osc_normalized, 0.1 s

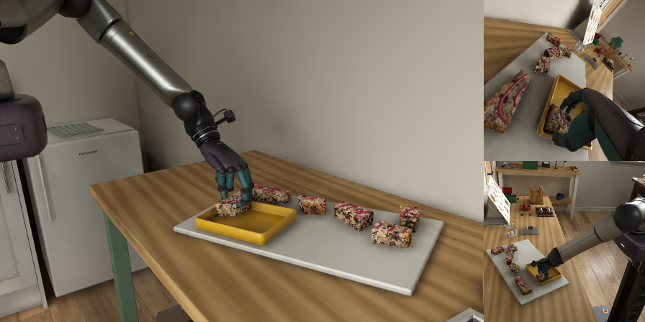R 519 3 55, -1 0 -100, 22 -97 0, 45, tips 15 16 124, 24 76 125, 6 76 125, -10 43 56, -22 42 51. Camera 72 -752 386, 51 82 -27, 84 -55 -6

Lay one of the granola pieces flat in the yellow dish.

[0.000, 0.000, 0.000, 0.000, 0.000, 0.000, 0.02, 0.000, -0.019, 0.000, 0.000, 0.016, 0.000, 0.000, 0.014, 0.000, 0.000, 0.000, 0.000, 0.000, 0.000, 0.000]
